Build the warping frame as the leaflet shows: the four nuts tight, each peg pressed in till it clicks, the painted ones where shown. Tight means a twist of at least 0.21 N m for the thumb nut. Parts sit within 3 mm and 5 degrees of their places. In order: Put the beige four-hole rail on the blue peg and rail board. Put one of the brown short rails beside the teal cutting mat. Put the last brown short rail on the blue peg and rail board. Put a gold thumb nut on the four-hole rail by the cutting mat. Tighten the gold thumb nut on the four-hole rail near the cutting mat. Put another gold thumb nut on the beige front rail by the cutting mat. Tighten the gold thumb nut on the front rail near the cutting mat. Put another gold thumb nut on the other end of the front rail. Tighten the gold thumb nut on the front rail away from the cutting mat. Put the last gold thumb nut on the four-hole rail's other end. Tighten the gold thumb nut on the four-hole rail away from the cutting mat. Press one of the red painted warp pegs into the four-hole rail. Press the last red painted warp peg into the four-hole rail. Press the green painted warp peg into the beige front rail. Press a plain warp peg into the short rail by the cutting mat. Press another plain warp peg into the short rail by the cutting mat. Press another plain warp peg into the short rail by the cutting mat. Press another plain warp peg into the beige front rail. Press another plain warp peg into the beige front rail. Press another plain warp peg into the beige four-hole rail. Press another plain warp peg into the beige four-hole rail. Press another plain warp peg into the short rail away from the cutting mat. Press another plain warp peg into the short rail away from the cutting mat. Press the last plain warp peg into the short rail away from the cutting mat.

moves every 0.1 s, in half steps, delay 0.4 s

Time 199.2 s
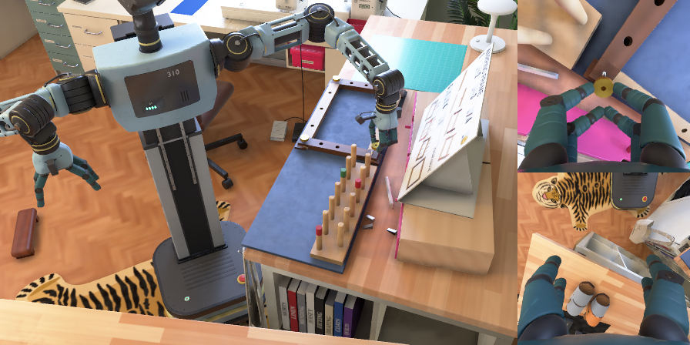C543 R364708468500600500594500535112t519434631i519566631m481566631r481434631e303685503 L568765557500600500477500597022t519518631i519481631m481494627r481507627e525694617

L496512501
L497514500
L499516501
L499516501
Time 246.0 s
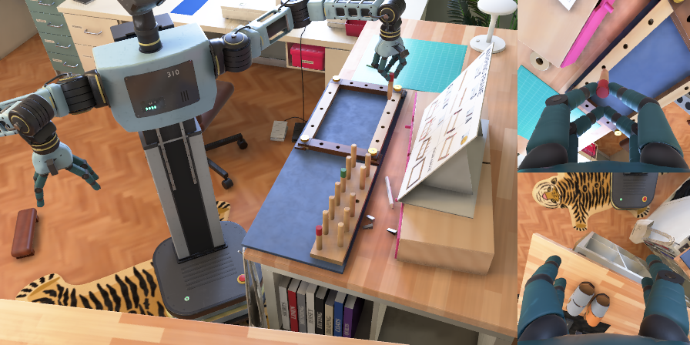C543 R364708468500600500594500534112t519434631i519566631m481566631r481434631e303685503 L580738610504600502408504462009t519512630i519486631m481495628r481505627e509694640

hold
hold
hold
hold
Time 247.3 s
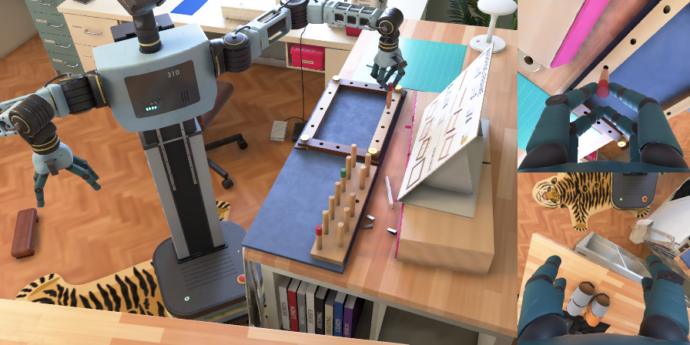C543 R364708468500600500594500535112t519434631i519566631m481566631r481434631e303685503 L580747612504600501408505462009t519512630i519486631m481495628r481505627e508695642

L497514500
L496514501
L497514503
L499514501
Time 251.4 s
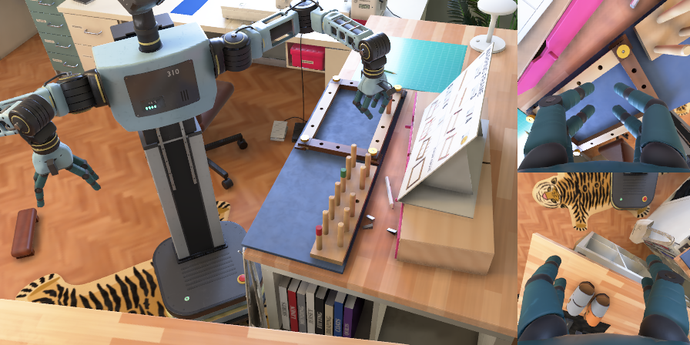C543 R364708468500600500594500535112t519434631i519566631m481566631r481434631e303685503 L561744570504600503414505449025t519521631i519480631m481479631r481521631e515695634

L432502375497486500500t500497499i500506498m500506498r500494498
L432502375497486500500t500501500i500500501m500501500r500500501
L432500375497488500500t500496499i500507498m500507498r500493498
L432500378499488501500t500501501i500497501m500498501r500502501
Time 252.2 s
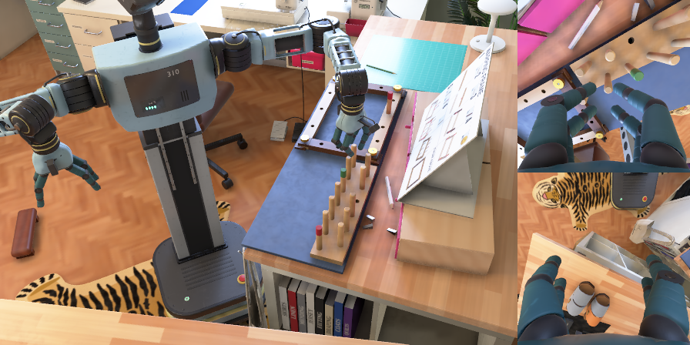C543 R364708468500600500594500535112t519434631i519566631m481566631r481434631e303685503 L540744529502600502423503436020t519519630i519483630m481483630r481517630e528698606

L434500377496488501500m500499500
L434502377497488500500
L432502375497490500500
L434504377497490500500
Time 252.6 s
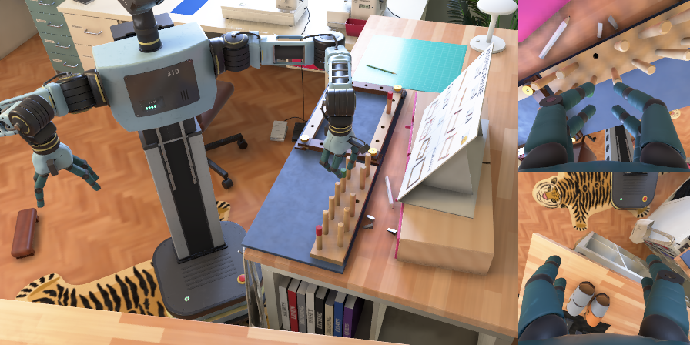C543 R364708468500600500594500535112t519434631i519566631m481566631r481434631e303685503 L529744509501600502428502430025t519521631i519480631m481480631r481520631e530700587

L437506384497490500500
L444508397496490498500
L454512420496490498500
L469514442496490498500
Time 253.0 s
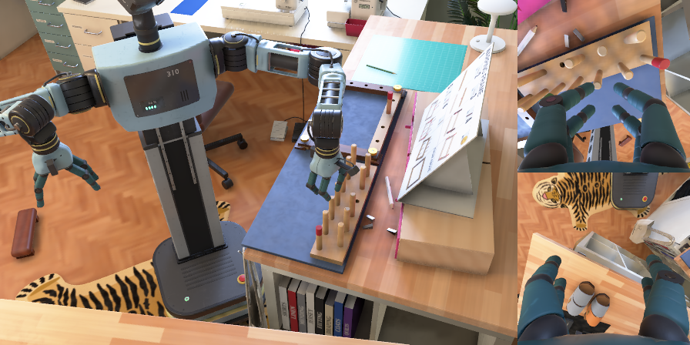C543 R364708468500600500594500535112t519434631i519566631m481566631r481434631e303685503 L519744489500600502433502426025t519521631i519480631m481480631r481520631e525701566

L483512467
hold
hold
hold
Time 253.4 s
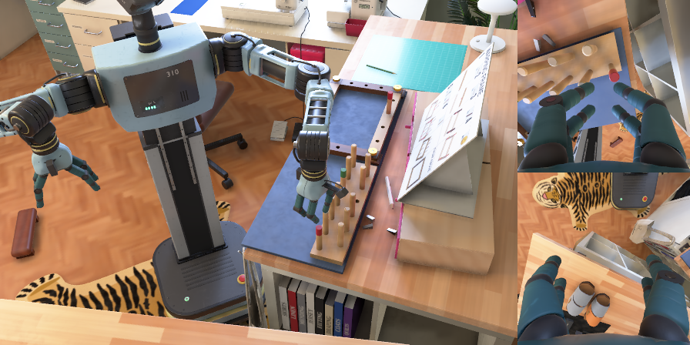C543 R364708467500600500594500535112t519434631i519566631m481566631r481434631e303685503 L510746472500600502437501422025t519521631i519480631m481480631r481520631e515701549

hold
hold
hold
hold
L501502504
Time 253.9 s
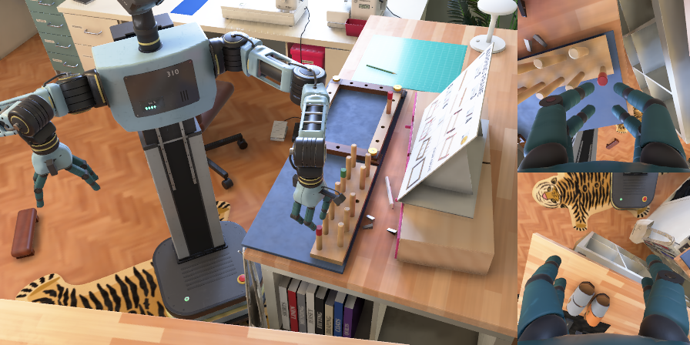C543 R364708468500600500594500534112t519434631i519566631m481566631r481434631e303685503 L509747469501600500439501421025t519521631i519480631m481480631r481520631e512701545

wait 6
L501512504
L501524504
L501534504
L501538504
L501536504499500501500
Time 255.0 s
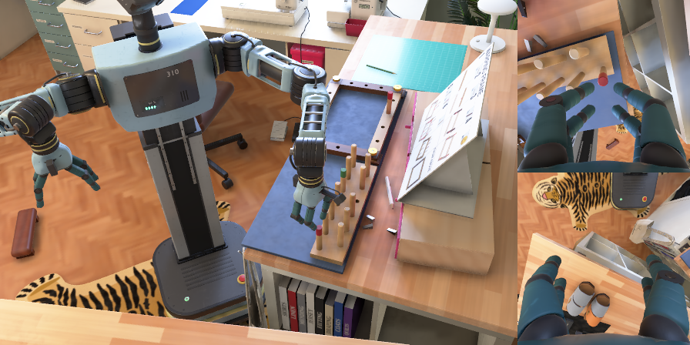C543 R364708468500600500594500535112t519434631i519566631m481566631r481434631e303685503 L509747469501600500439501421025t519521631i519480631m481480631r481520631e512701545

L501530504t500495500i500505500m500505500r500495500
L500522503
L500514503t500495500i500505500m500505500r500495500
Lt500495500i500505500m500505500r500495500
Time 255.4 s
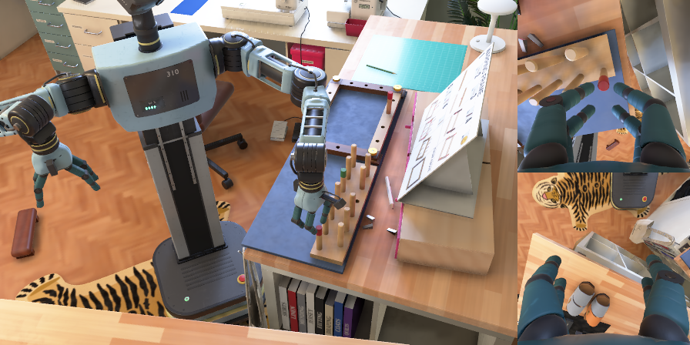C543 R364708468500600500594500535112t519434631i519566631m481566631r481434631e303685503 L509752469500600500439501421025t519521631i519480631m481480631r481520631e512703546

Lt500495500i500505500m500505500r500495500
L500498503t500494497i500510496m500509496r500491496
L500490503t500483491i500527485m500525486r500475486
L500476503t500474484i500540472m500535474r500465474
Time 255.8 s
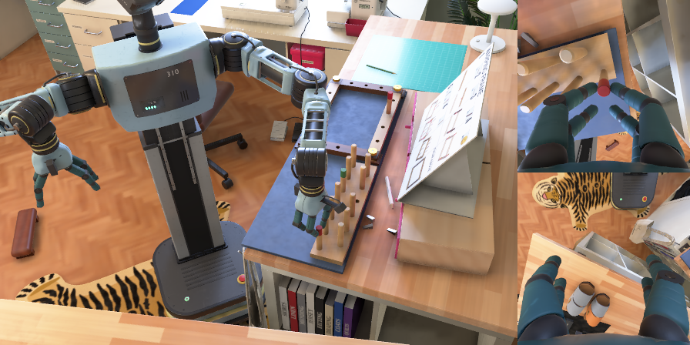C543 R364708468500600500594500535112t519434631i519566631m481566631r481434631e303685503 L509755469500600500439500421015t519516631i519484631m481484631r481515631e512705546

L500456503i500538473m500529478r500471478
L501424504t500473484i500541469m500531476r500469476
L501396507t500473483i500542467m500531474r500469474
L508376517m500532474
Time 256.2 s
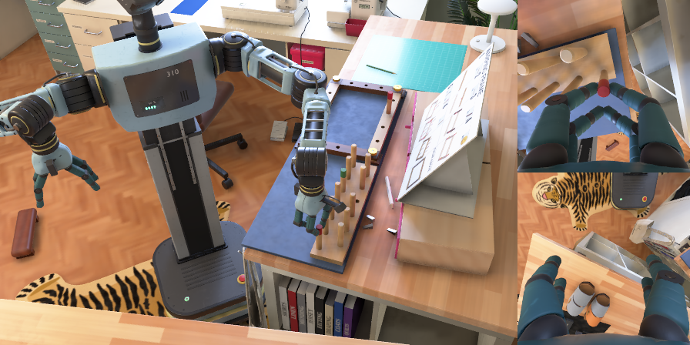C543 R364708468500600500594500535112t519434631i519566631m481566631r481434631e303685503 L509754469500600500439500421010t519513630i519487631m481495627r481505627e512705546

L514376533
L531408567503500500500
L548448597
L560478619
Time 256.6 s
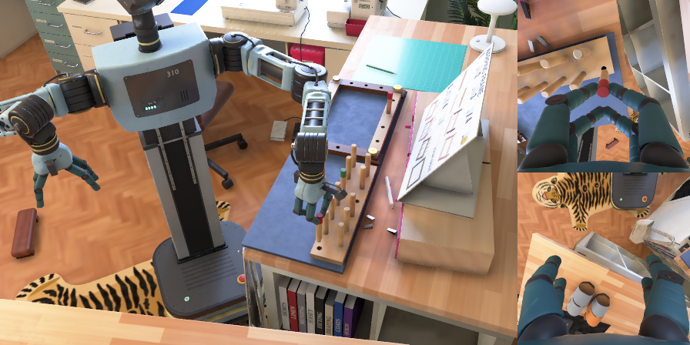C543 R364708467500600500594500535112t519434631i519566631m481566631r481434631e303685503 L509742469500600499439499421009t519512629i519487631m481495627r481505627e513700546

L565496630
L566500635503500500500
L566502635504500499500
L565504633
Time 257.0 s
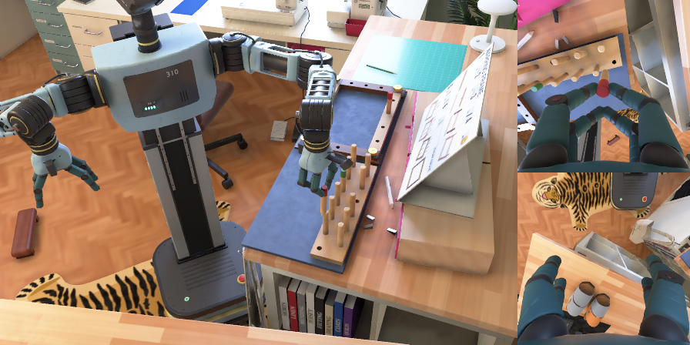C543 R363708467500600500594500535112t519434631i519566631m481566631r481434631e303685503 L514727480500600500439500421009t519512629i519487631m481495627r481505627e517694552

L565504633
L565504633
L565502633
L563502635504498499500
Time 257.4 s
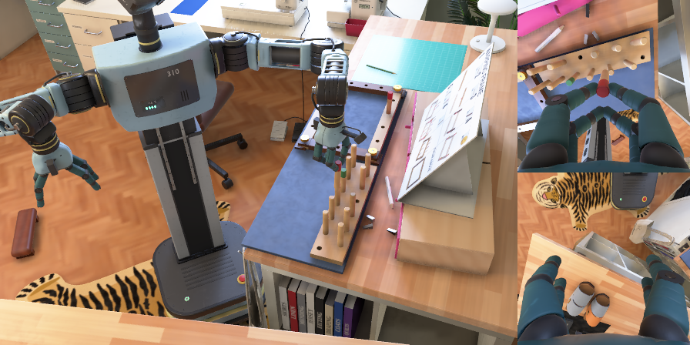C543 R364708468500600500594500534112t519434631i519566631m481566631r481434631e303685503 L525727500501600500439500421009t519512629i519487631m481495627r481505627e527696572

L563502635
L563504635
L565504633
L565504633t499474484i500542466e474502594
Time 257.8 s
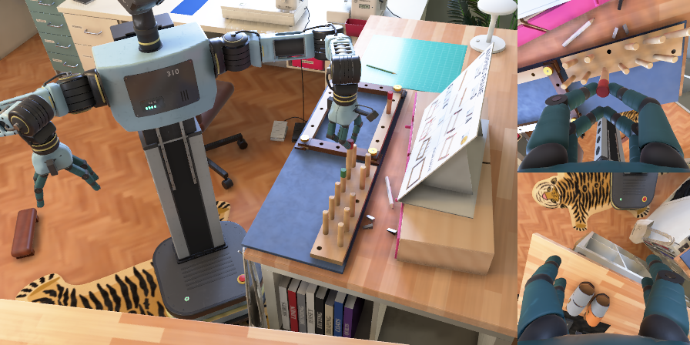C543 R364708468500600500594500534112t519434631i519566631m481566631r481434631e303685503 L535727521501600500439501421009t519512629i519487631m481495627r481505627e530697592

L565502633504500499500e469504582
L563502632e467508576
L563502632
L562502633e463494563
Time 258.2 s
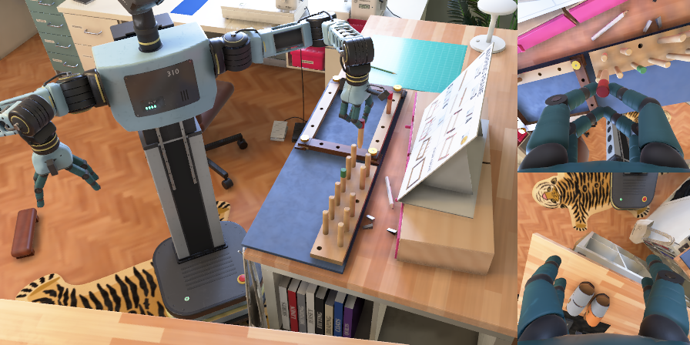C543 R364708468500600500594500534112t519434631i519566631m481566631r481434631e303685503 L546727542501600501440502420009t519512629i519487631m481495627r481505627e527696611

L562502633e459478562
L562502633503500497500e458458555
L559508627e458452549
L549540604e464462538
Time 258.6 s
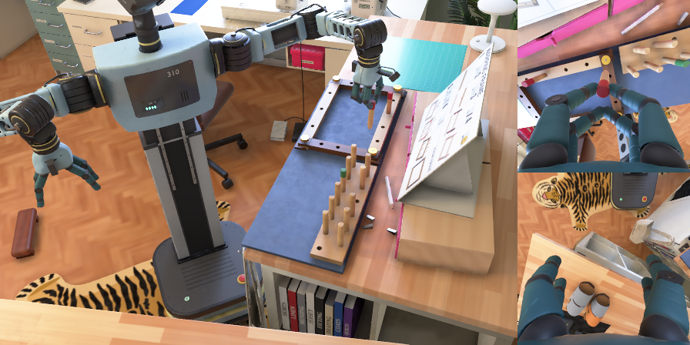C543 R364708468500600500594500534112t519434631i519566631m481566631r481434631e303685503 L556727563502600503440503420009t518512629i519487631m481495627r481505627e521697625

L536574575
L521596546
L509596524
L502576511
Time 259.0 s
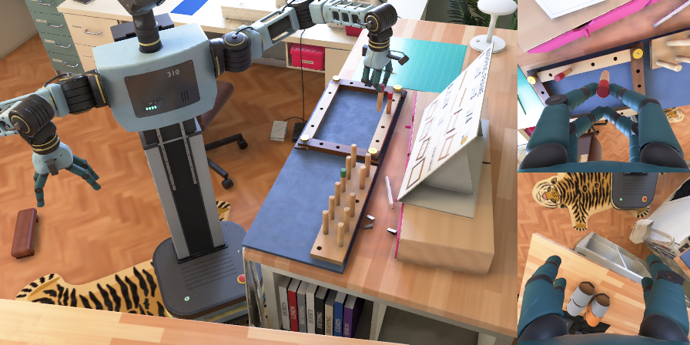C543 R364708468500600500594500535112t519434631i519566631m481566631r481434631e303685503 L565728582502600503440504420009t518512629i519487631m481495627r481505627e514692635

L498554504
L497530503
Lt501474485i500542465
hold
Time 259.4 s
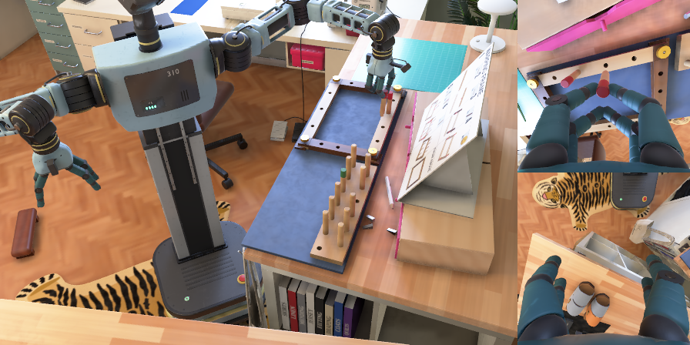C543 R364708468500600500594500534112t519434631i519566631m481566631r481434631e303685503 L570740591502600504440504420009t518512629i519487631m481495627r481505627e511690638

hold
hold
hold
hold
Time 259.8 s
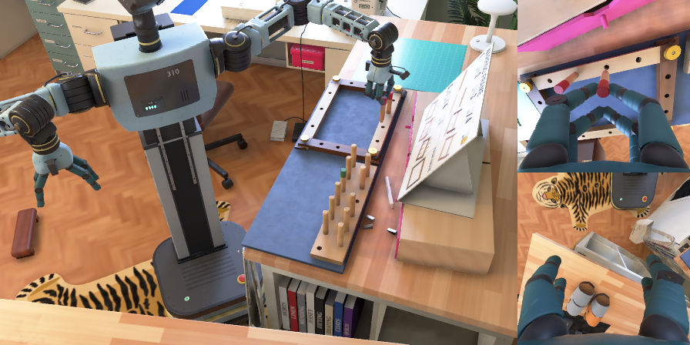C543 R364708468500600500594500535112t519434631i519566631m481566631r481434631e303685503 L570747592502600504440505420009t518512629i519487631m481495627r481505627e510690639

L496502501
L494502500
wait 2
L499500501
hold
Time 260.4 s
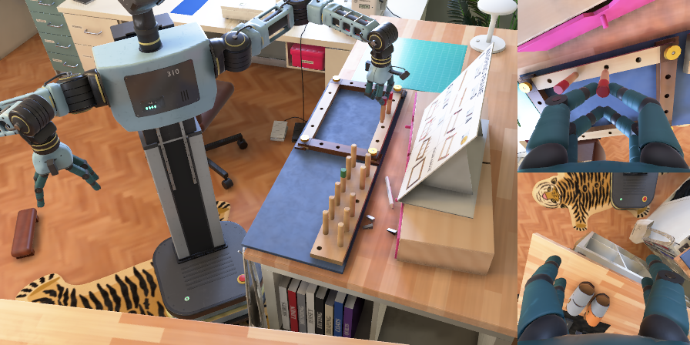C543 R364708468500600500594500535112t519434631i519566631m481566631r481434631e303685503 L570747592503600504440505420009t519512629i519487630m481495627r481505627e510690639

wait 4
L500504500
L501506499
L504510496
L504512496
L504512496i500543464
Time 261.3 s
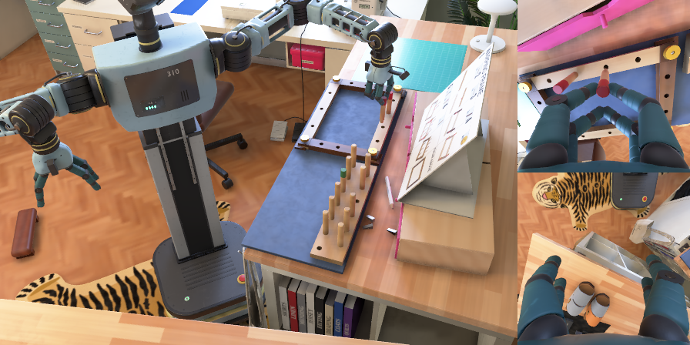C543 R364708468500600500594500535112t519434631i519566631m481566631r481434631e303685503 L570747591503600504440505420009t519512629i519487630m481495627r481505627e510690639

L501514499
L500514500
L497514500
L497514500
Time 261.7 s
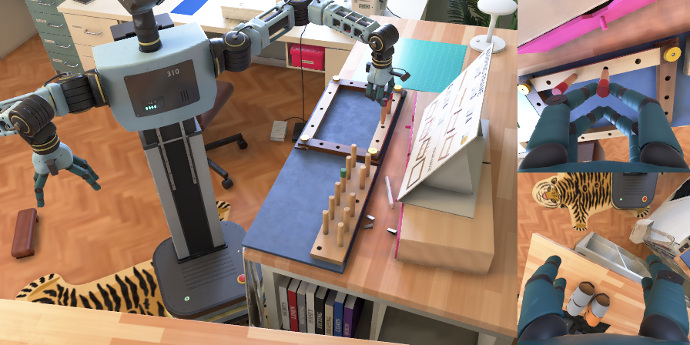C543 R364708468500600500594500535112t519434631i519566631m481566631r481434631e303685503 L571748591502600504440505420009t519512629i519487630m481495627r481505627e511690638

L497514500
L499514501
L499514501
hold
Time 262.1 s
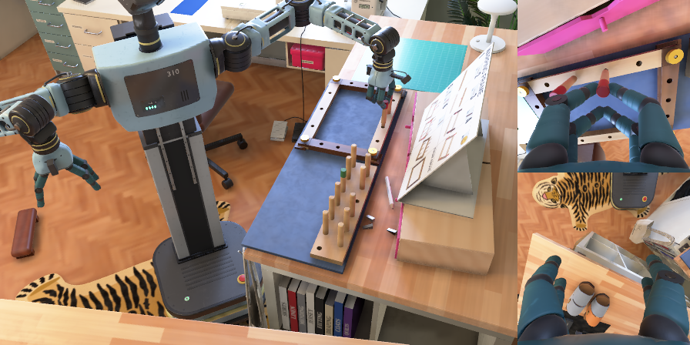C543 R364708468500600500594500535112t519434631i519566631m481566631r481434631e303685503 L571750590502600504440505420009t519512629i519487630m481495627r481505627e512690638

L497508503
hold
hold
hold
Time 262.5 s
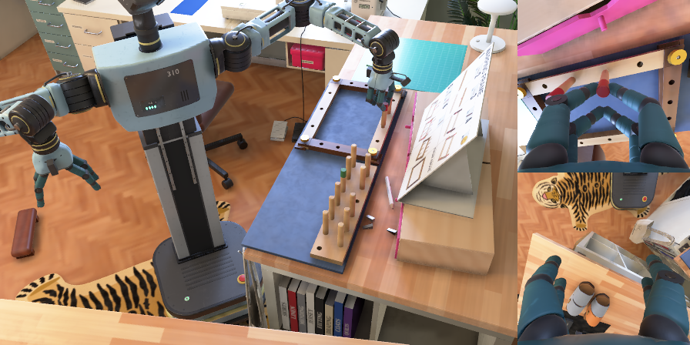C543 R364708468500600500594500535112t519434631i519566631m481566631r481434631e303685503 L571752590503600504440505420009t519512629i519487630m481495627r481505627e512690637

L499514501501500499500
L496524501
L496530501
L499530501
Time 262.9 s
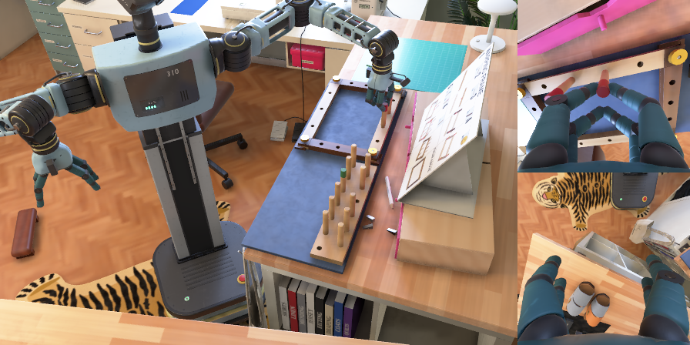C543 R364708468500600500594500535112t519434631i519566631m481566631r481434631e303685503 L571752590503600504440505420009t519512629i519487630m481495627r481505627e512690637

L500528503
hold
Lt499472483i500541468
hold
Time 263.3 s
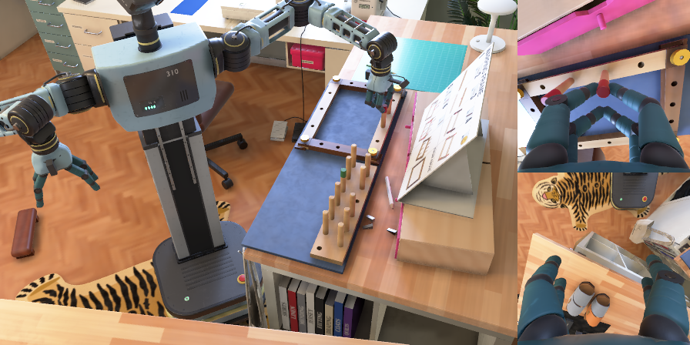C543 R363708468500600500594500535112t519434631i519566631m481566631r481434631e303685503 L571754590504600504440506420009t519512629i519487630m481495627r481505627e512690637

hold
L501510501t500485493i500524487m500518489r500482489e500504500
L501504501t501501500i500501500m500499500r500499500e500504500
L503498503t500503500i500499500m500498500r500502500e500502500
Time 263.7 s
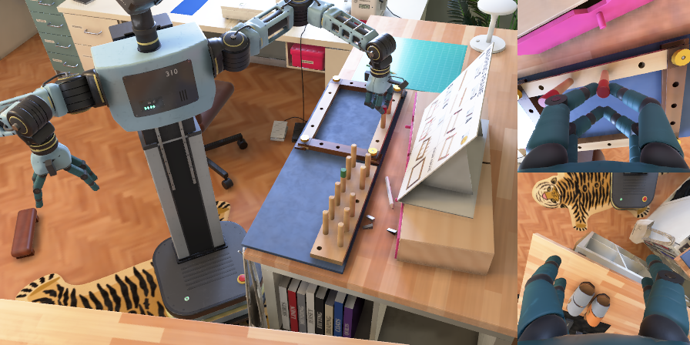C543 R363708468500600500594500535112t519434631i519566631m481566631r481434631e303685503 L571755590505600504440506420009t519512629i519487630m481495627r481505627e512690638

L500492503t500505501i500497500m500496500r500504500e500500500
L499474501t500504501i500497500m500497500r500504500e499498501
L497458503t500503500e497496503
L496444501i500498500m500494501r500506501e497494503
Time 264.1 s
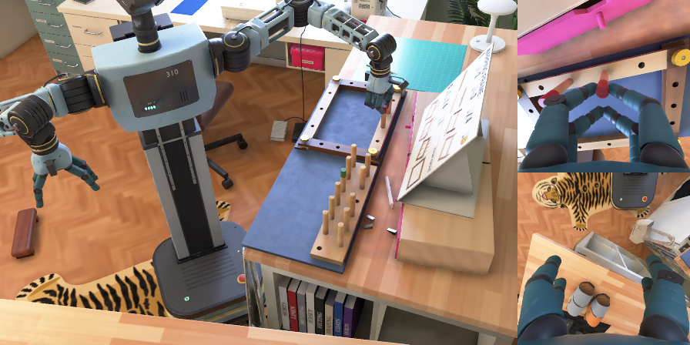C543 R364708468500600500594500534112t519434631i519566631m481566631r481434631e303685503 L571755590504600504440506420012t519513629i519485631m481493628r481506628e512691638

L497436503t500502500i500498500m500492502r500508502e499496501
L499430501t500502501i500498500m500492502r500509502
L499428501t500502501i500498500m500493502r500507502
L499438501t500502501r500505502
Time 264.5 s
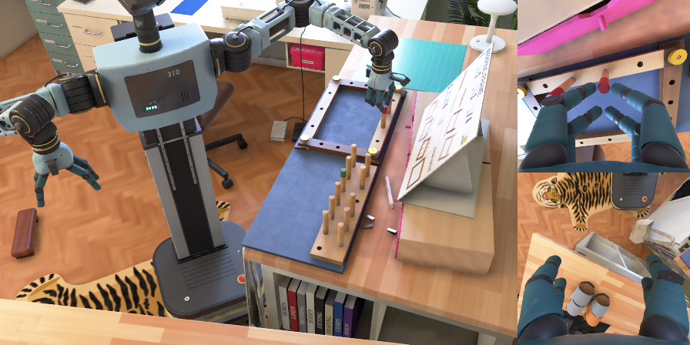C543 R364708468500600500594500535112t519434631i519566631m481566631r481434631e303685503 L571751590504600504440506420020t519518630i519482631m481490628r481510628e511691638

L497452503m500497501
L497470503m500498501
hold
hold
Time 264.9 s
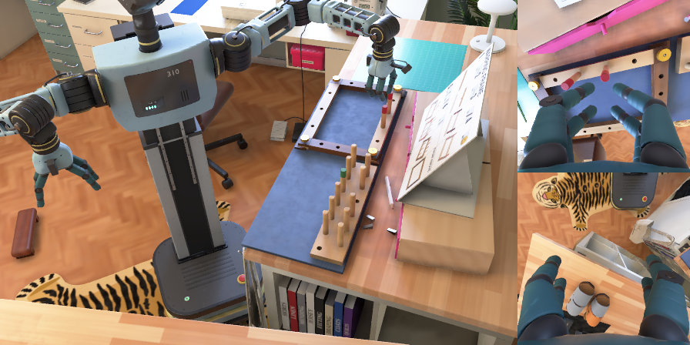C543 R364708468500600500594500534112t519434631i519566631m481566631r481434631e303685503 L571739590504600504440506420024t519520630i519480631m481481630r481519630e511690638

hold
hold
B500500501
B499502510
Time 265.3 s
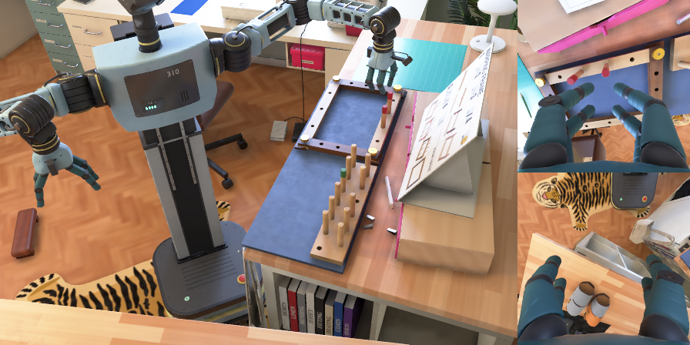C543 R364708468500600500594500535112t519434631i519566631m481566631r481434631e303685503 L571734590503600504440506420025t519521631i519479631m481479631r481521631e511689638

B497506526
L500504503 B495510542
B493512555
B492514563
B492514564
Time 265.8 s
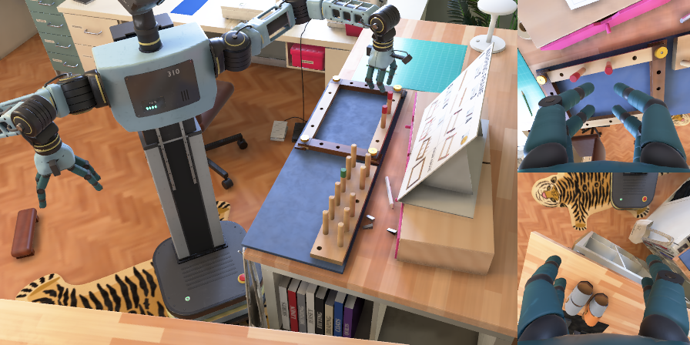C543 R365708467500600500593500536112t519434631i519566631m481566631r481434631e304685502 L571734592503600505441506420025t519521631i519479631m481479631r481521631e511689639

B492513558
B494510547
B496507532
B498503515
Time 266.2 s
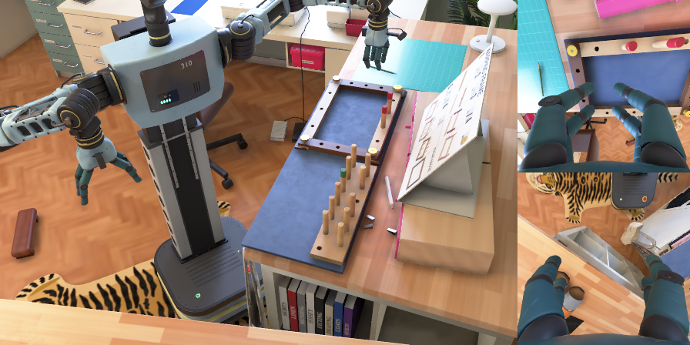C543 R392708469500600500585500552112t519434631i519566631m481566631r481434631e322685493 L572735629502600505456505410025t519521631i519479631m481479631r481521631e505689660

hold
hold
hold
hold
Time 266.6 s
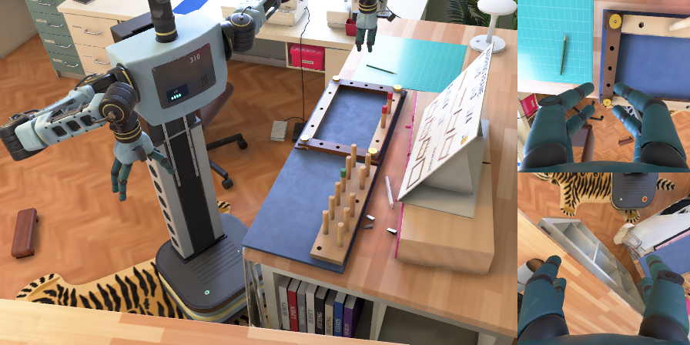C543 R410708473500600500578500562112t519434631i519566631m481566631r481434631e340685487 L568734654502600505468505405025t519521631i519479631m481479631r481521631e497689679

hold
hold
hold
hold
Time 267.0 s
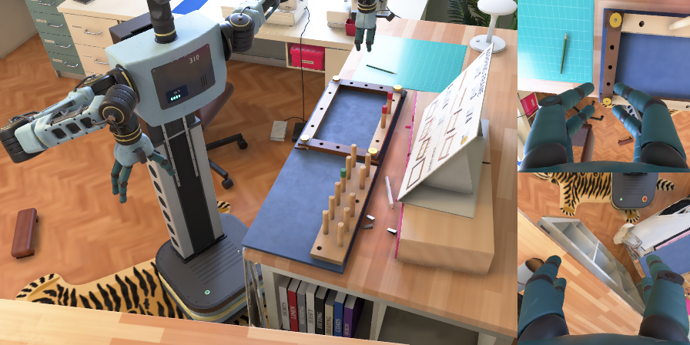C543 R409708472500600500578500562112t519434631i519566631m481566631r481434631e341685487 L568734653502600505468506406025t519521631i519479631m481479631r481521631e496689680

L497536500497500500500
L497574500496502501500
L496610498491502502500
L494622487491502502500
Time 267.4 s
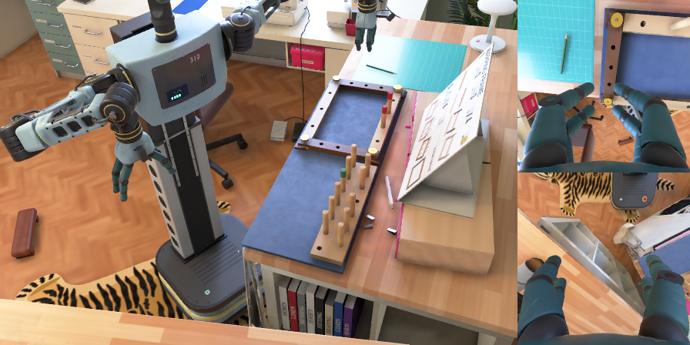C543 R410708472500600500578500562112t519434631i519566631m481566631r481434631e341685487 L568734654502600505468506406025t519521631i519479631m481479631r481521631e496689680

L482598454493502501500e510512496
L471562415i500501500m500501500r500499500e512512495
L463526385497502500500i500500501m500501500r500501500
L458504371m500501500r500501500
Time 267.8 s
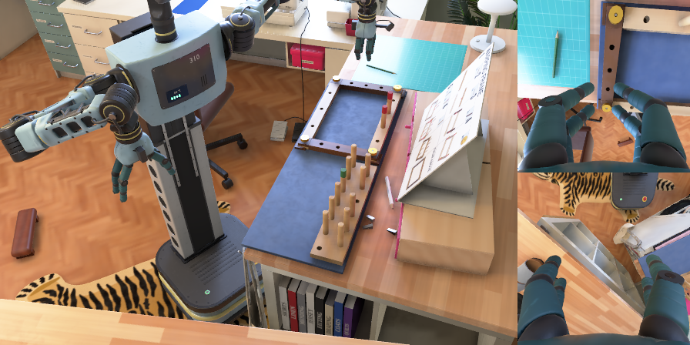C543 R410708472500600500578500562112t519434631i519566631m481566631r481434631e341685487 L568746653501600503467503406025t519521631i519479631m481479631r481521631e496690680

L457492366m500499500
L457490366m500499500
L458488365
L458488365499502501500i500500499r500499500
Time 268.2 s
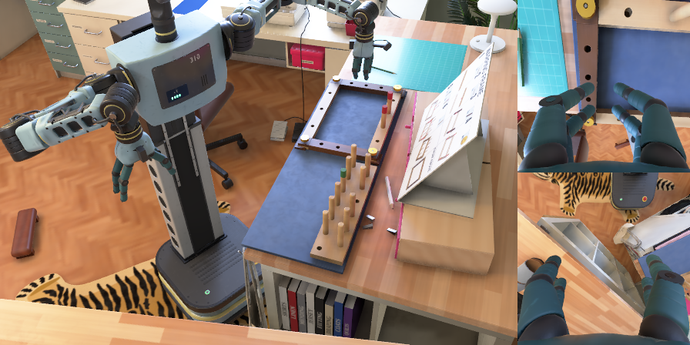C543 R410708472500600500578500562112t519434631i519566631m481566631r481434631e341685487 L564756640500600501466501406025t519521631i519480631m481480631r481521631e498692679

L457488366
L455488365i500502499m500501500
L457488364i500501500
L458488365499502499500i500500501
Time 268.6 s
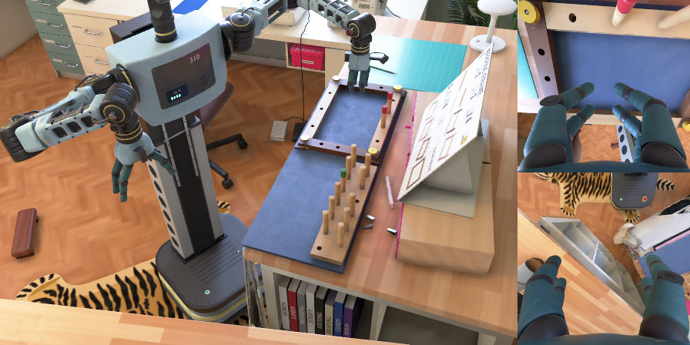C543 R410708472500600500578500562112t519434631i519566631m481566631r481434631e341685487 L558754618500600501466501406025t519521631i519479632m481479631r481521631e505693674

L458488365i500499500
L458488365
L455488365499502501500
L457488366e549516385
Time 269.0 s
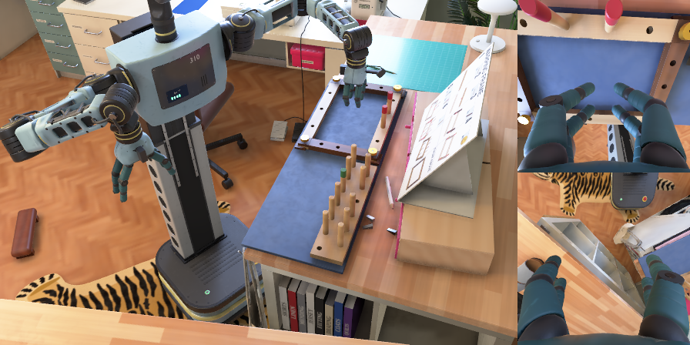C543 R410708472500600500578500562112t519434631i519566631m481566631r481434631e341685487 L551752596500600501465501406024t519521631i519480631m481480631r481520631e515696665

L457488366497502500500
L458488365i500501500m500501500r500499500
L458488365499502499500t500499500m500500501r500499500
L458488365m500500501r500499500
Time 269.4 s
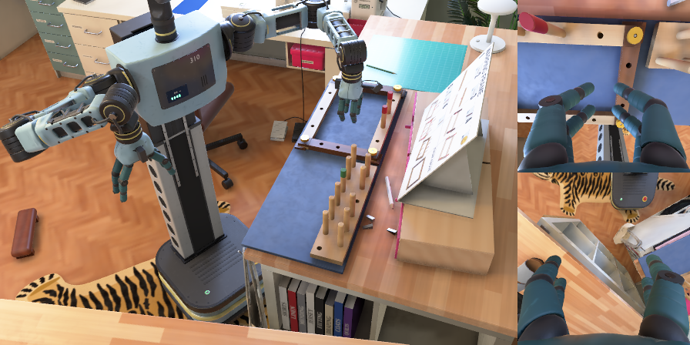C543 R410708472500600500578500562112t519434631i519566631m481566631r481434631e340685487 L545750574500600501464501407025t519521631i519479631m481480631r481520631e525701650

L457488366m500499500r500501500
L457490366499502499500r500501500
L459492375m500500499
L463496388
